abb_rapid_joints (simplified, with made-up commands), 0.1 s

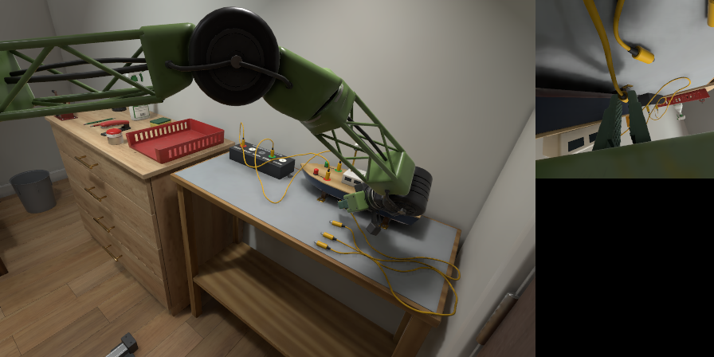R joints 17 77 53 51 74 51, 1090 -129 895, 4 76 -64, -100 5 0, 12. Torso joints 816. Base. Camera 550 -621 1345, 43 77 -48, 88 -46 6
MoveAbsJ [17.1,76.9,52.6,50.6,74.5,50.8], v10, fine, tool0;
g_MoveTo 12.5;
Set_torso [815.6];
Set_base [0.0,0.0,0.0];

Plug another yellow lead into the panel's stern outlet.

MoveAbsJ [17.1,76.6,53.0,50.7,74.5,50.7], v20, fine, tool0;
g_MoveTo 0.0;
Set_base [0.1,0.1,0.0];
